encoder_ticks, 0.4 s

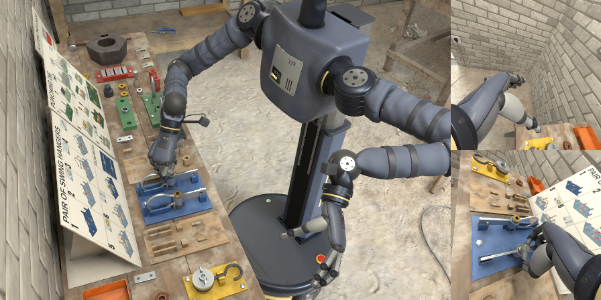R joints 43 30 -55 111 39 -74 23, 501 -39 60, 0 0 -100, 78 63 0, 4, tips 18 32 106, 18 60 108, 6 44 66, -10 40 59, -21 40 54. L joints 70 105 -76 136 35 -68 156, 448 483 247, 78 -13 -61, -4 -99 15, 96, tips 15 12 123, 21 -106 124, 4 -106 125, -13 -107 122, -28 -104 102. Torso joints 739. Base. Camera 864 797 1025, -41 -60 -69, -84 54 3
2533,2386,1417,3308,2492,1209,2315,4,18,32,106,18,60,108,6,44,66,-10,40,59,-21,40,54,2843,3243,1187,3597,2447,1269,3825,96,15,12,123,21,-106,124,4,-106,125,-13,-107,122,-28,-104,102,739,0,0,2048

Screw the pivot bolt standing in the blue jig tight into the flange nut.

2503,2327,1415,3338,2301,1066,2561,0,18,38,104,19,52,104,6,44,63,-10,41,57,-21,41,52,2843,3242,1188,3598,2447,1267,3825,96,15,12,123,21,-106,124,4,-106,125,-13,-107,122,-28,-104,102,739,0,0,2048
